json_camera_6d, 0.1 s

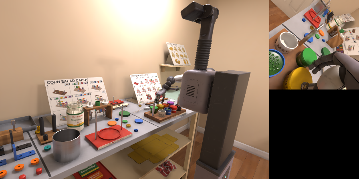R 203 105 1215, -7 97 23, -87 5 -48, 29, tips 12 19 104, 20 61 106, 6 60 105, -8 34 56. Base. Camera 1317, 6 -97 -23
{"arm": {"position": [0.203, 0.105, 1.215], "rotation": [0.480, 0.233, -0.846, -0.875, 0.053, -0.482], "gripper": 0.029, "thumb": [0.012, 0.019, 0.104], "index": [0.020, 0.061, 0.106], "middle": [0.006, 0.060, 0.105], "ring": [-0.008, 0.034, 0.056]}, "base": [0.000, 0.000, 0.000]}

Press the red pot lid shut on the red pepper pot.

{"arm": {"position": [0.233, 0.100, 1.215], "rotation": [0.479, 0.233, -0.846, -0.875, 0.053, -0.481], "gripper": 0.030, "thumb": [0.012, 0.018, 0.105], "index": [0.020, 0.061, 0.106], "middle": [0.005, 0.061, 0.106], "ring": [-0.008, 0.034, 0.056]}, "base": [0.000, 0.000, 0.000]}
